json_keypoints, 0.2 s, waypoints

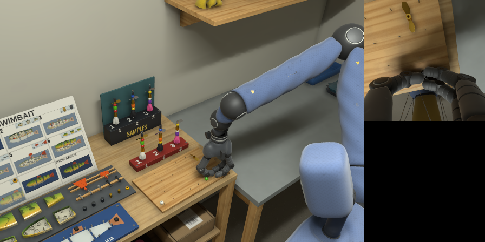R 581 -97 894, 0 -1 -100, -23 -97 1, 0, tips 0 -12 158, 15 8 160, -15 6 159. Base. Camera -211 671 1937, 65 -49 -59, -57 -82 5
{"arm": {"points": [580.5, -95.9, 1013.8, 582.9, -87.1, 893.7, 578.3, -106.6, 893.9], "thumb": [0.0, -12.3, 157.8], "index": [15.2, 7.9, 159.6], "middle": [-15.2, 6.4, 158.9]}, "base": [0.0, 0.0, 0.000]}

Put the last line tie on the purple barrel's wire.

{"arm": {"points": [580.6, -95.8, 1015.1, 582.9, -87.0, 895.0, 578.4, -106.5, 895.2], "thumb": [0.0, -10.8, 157.0], "index": [15.2, 5.2, 158.6], "middle": [-15.2, 6.5, 158.7]}, "base": [-0.1, 0.1, 0.000]}
